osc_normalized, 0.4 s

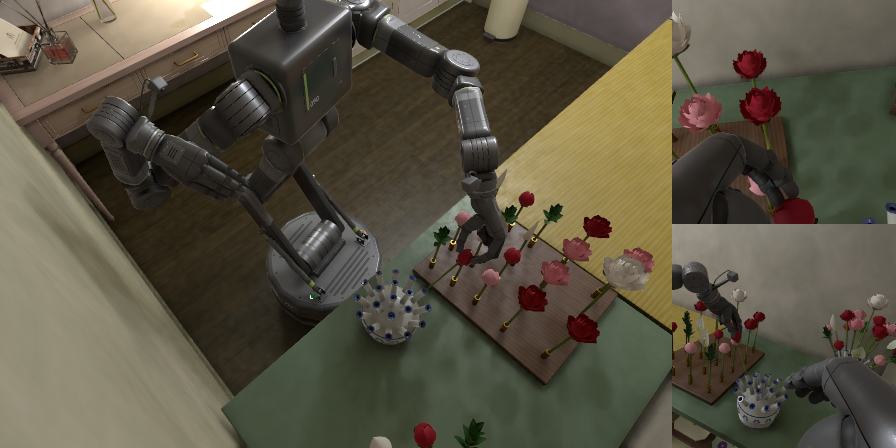R 94 -376 419, 27 44 -86, 96 -10 25, 96, tips 15 -12 123, 21 106 124, 4 106 125, -13 107 122, -28 104 102. L 581 -155 250, -15 -49 -86, -98 0 18, 24, tips 16 -27 124, 24 -64 125, 6 -66 125, -10 -43 56, -22 -42 51. Base. Camera 637 -699 1092, -35 43 -83, 81 58 -3

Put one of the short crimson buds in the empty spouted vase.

[0.000, -0.002, 0.000, 0.000, 0.000, 0.000, -1.00, 0.000, 0.000, 0.000, 0.000, 0.000, 0.000, 0.000, 0.000, 0.000, 0.000, 0.000, 0.000, 0.000, 0.000, 0.000, -0.048, -0.073, -0.118, 0.000, 0.000, 0.000, 0.82, 0.000, 0.000, 0.000, 0.000, 0.000, 0.000, 0.000, 0.000, 0.000, 0.000, 0.000, 0.000, 0.000, 0.000, 0.000, 0.000, 0.000, 0.000]
